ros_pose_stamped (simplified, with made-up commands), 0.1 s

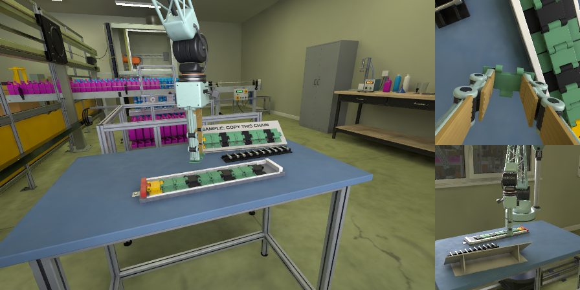R 535 -442 76, 0 0 -100, -88 47 0, 41. Camera -152 -304 324, 91 -29 -31, -31 -95 -3
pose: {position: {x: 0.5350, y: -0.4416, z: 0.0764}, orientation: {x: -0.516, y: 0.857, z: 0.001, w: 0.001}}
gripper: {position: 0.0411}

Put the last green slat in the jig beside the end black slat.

pose: {position: {x: 0.5213, y: -0.4729, z: 0.0760}, orientation: {x: -0.357, y: 0.934, z: -0.002, w: 0.000}}
gripper: {position: 0.0304}
